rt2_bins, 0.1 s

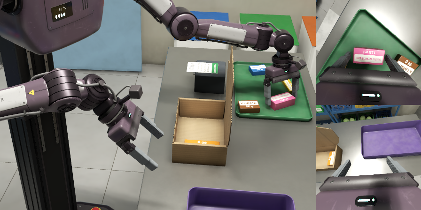R 491 -77 229, 59 39 -71, 55 -83 0, 110. L 490 612 32, 19 -9 -98, -40 -92 0, 106. Base. Camera 1061 -741 944, -54 63 -56, 76 65 0

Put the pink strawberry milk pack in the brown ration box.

0 128 128 128 128 128 128 0 127 128 127 128 128 128 9 128 128 128
